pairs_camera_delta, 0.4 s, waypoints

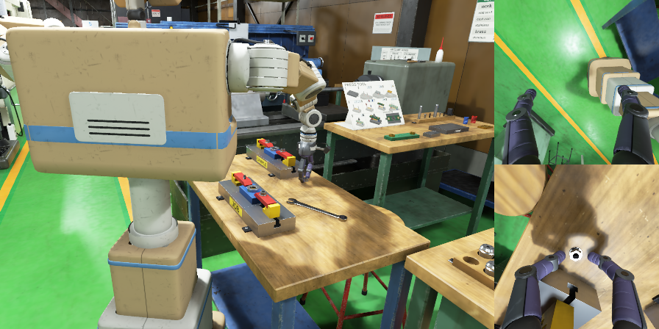R 224 48 1319, -2 94 35, -52 29 -80, 34, tips 0 -26 146, 0 25 147. L -606 -128 1173, -1 94 35, 99 5 -9, 126, tips 0 75 146, 0 -74 147. Base. Camera 520, 1 -94 -35

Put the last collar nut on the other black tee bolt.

R: position x=+0 y=+0 z=+0 rotation rx=+0.1 ry=+0.0 rz=+0.0 grip=-20 thumb thumb_x=+0 thumb_y=+8 thumb_z=-1 index index_x=+0 index_y=-7 index_z=-1 | L: position x=+0 y=+0 z=+0 | base forward=+0 left=+0 turn_left=+0.0
